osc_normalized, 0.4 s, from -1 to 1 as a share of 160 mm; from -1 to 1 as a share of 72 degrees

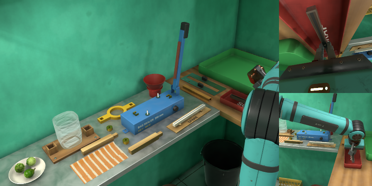R 189 -693 876, 48 -16 -86, 31 95 0, 13. Camera 29 486 1656, 45 -72 -53, -87 -49 -7

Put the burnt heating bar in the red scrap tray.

[-0.001, -0.002, -0.062, 0.000, 0.000, 0.000, 0.50]
